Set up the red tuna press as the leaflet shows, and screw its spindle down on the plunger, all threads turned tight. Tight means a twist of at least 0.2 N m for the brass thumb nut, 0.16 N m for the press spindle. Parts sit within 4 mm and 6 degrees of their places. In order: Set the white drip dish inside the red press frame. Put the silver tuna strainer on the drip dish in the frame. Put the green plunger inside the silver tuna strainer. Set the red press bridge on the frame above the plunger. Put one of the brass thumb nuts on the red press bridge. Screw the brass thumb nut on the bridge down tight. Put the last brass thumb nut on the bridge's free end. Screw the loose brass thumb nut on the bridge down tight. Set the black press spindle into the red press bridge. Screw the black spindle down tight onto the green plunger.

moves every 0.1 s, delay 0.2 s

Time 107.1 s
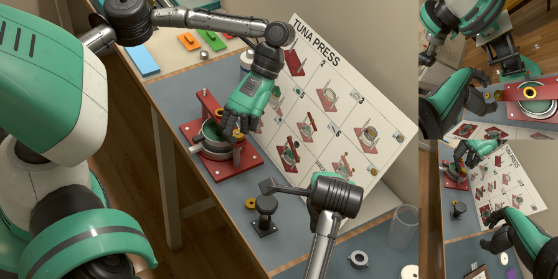C548 R548721403500600500523500597034t515522624i523571626m506571625r490540566l479539560e513708311 L516726463500600500552500585046t515484624i524423626m507422625r490460566l478460558e455683508

L502496488499449499500l501501501e465493523
L502498487499448499500e464490520
L503498485499448499500e469486514
L503498483499449499500e475478508
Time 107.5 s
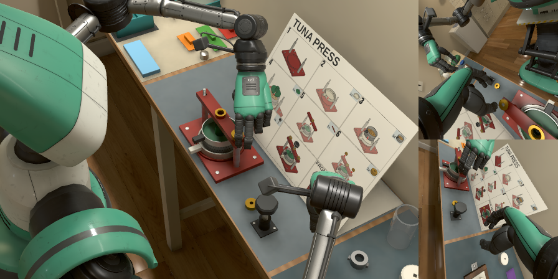C548 R548721404500600500523500597034t515522624i523571626m506571625r490540566l479539560e513708311 L517725458499600501481499598046t515484624i524423626m507422625r490460566l479461560e441680517

L503500483499452499500e482470500
L503501485499456499500e490465493
L502503486499459500500e498465487
L502503488499459499500e504465482
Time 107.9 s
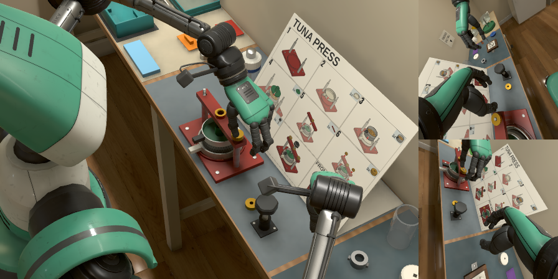C548 R548721403500600500523500597034t515522624i523571626m506571625r490540566l479539560e513708311 L519725451499600500422499562046t515484624i524423626m507422625r490460566l479461560e434669517

L502507488500459500500e513471479
L502509488500457500500e522478475
L503511489500454500500e530482469
L504520488500460499500e535490467
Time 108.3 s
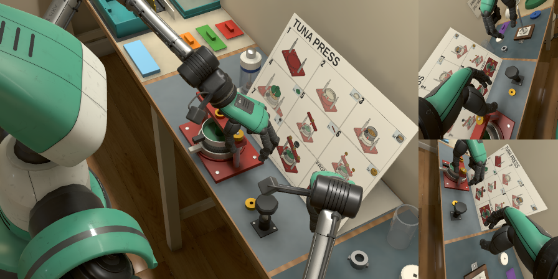C548 R548720403500600500523500597034t515522624i523571626m506571625r490540566l479539560e513708311 L520727446499600500400499507046t515484624i524423626m507422625r490460566l479461560e439656509

L504531486500472499500e536500470
L502543488500485500500e533512478
L502547492e527518486
L501543495e520518492
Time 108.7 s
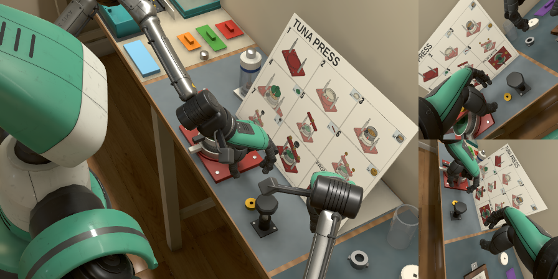C548 R548721403500600500523500597034t515522624i523571626m506571625r490540566l479539560e513708311 L521740441500600500407500464046t515484624i524423626m507422625r490460566l479461560e453656497

L500534498e514515495
L500521499
hold
hold
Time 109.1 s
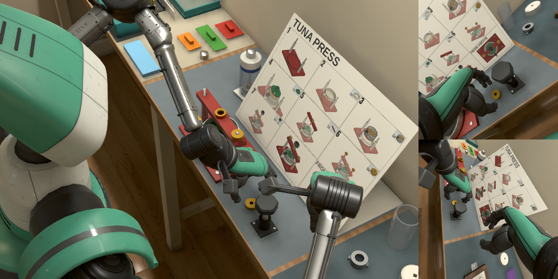C548 R548721404500600500523500597034t515522624i523571626m506571625r490540566l479539560e513708311 L522755440500600500407500464046t515484624i524423626m507422625r490460566l479461560e460662494

hold
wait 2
L500499501
hold
hold
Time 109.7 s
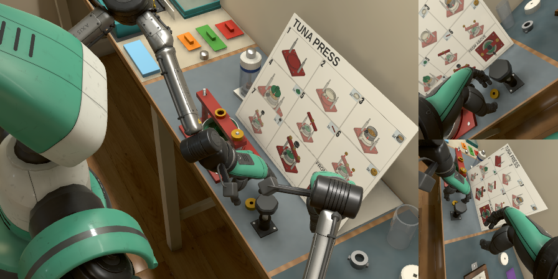C548 R548721403500600500523500597034t515522624i523571626m506571625r490540566l479539560e513708311 L522755440500600500407500464046t515484624i524423626m507422625r490460566l479461560e460663494

hold
L500501500
L500504499
L500505499
L501505499
L501506499500501501500
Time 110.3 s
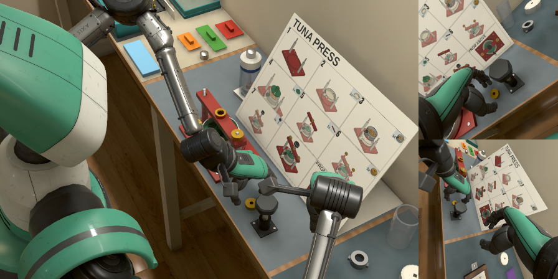C548 R548721403500600500523500597034t515522624i523571626m506571625r490540566l479539560e513708311 L522756440500600500407500464046t515484624i524423626m507422625r490460566l479461560e460663494

L500506499
L500505500
L500505500
L500505500
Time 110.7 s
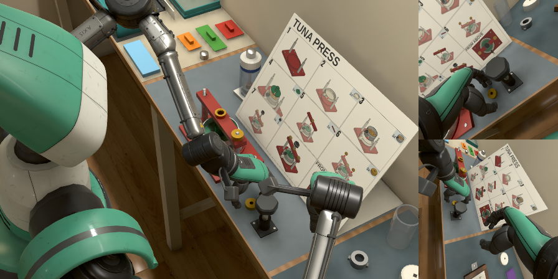C548 R548721403500600500523500597034t515522624i523571626m506571625r490540566l479539560e513708311 L522758439499600500406499465046t515484624i524423626m507422625r490460566l479461560e461665493

L500506499
L500506499e502510504
L500505500
L499500500i500499500e500497498
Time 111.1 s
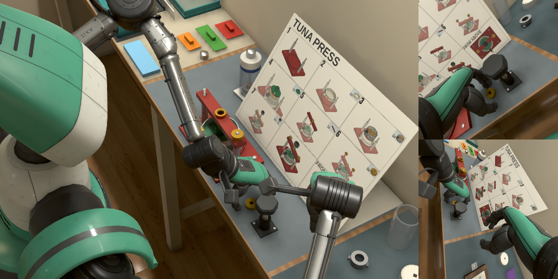C548 R548721403500600500523500597034t515522624i523571626m506571625r490540566l479539560e513708311 L522760439500600500406500465046t515484624i524423625m507422625r490460566l479461560e462667494

Le500494496
L500500500
hold
hold
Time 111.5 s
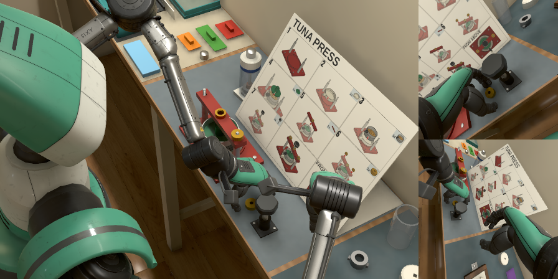C548 R548721403500600500523500597034t515522624i523571626m506571625r490540566l479539560e513708311 L522760439500600500406500465046t515484624i524423625m507422625r490460566l479461560e462666493

hold
L500500500500499500500t500495500i500505500m500505500
Lt500489500i500511500m500510500
Lt500488500i500512500m500511500
Lt500489500i500511500m500511500
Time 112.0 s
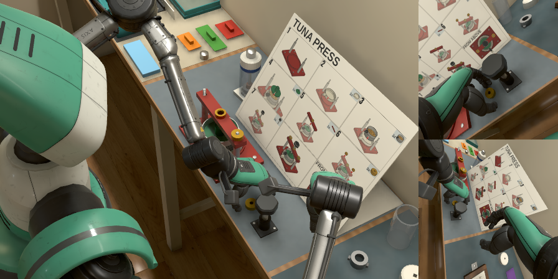C548 R548721403500600500523500597034t515522624i523571626m506571625r490540566l479539560e513708311 L522760439500600500407500464037t515480624i524428625m507428625r490460566l479461560e462666493

Lt500497500i500505500m500504500
Lt501500500i500501500m499500500
L500500501t501487496i499506498m499505498r500500499l500500499
L500497500t503474491i498512496m499511495r500500497l500500497
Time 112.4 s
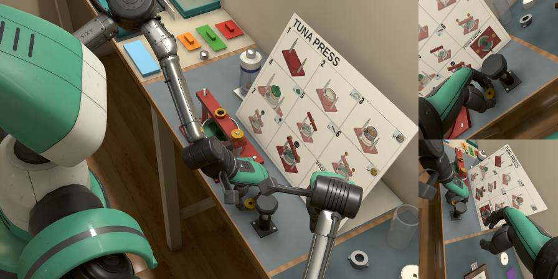C548 R548721403500600500523500597034t515522624i523571626m506571625r490540566l479539560e513708311 L522760439499600500407500464023t515474625i524436626m506435625r490460566l479461560e462666493

L500488500t504466486i497517494m500515493l501500497
L499476501t504469487m500515493r500500497
L497462505500501500500t504468487i497519493m499516493r500500497l501499497e482479508
L496450509m499516493r500500497e474474512
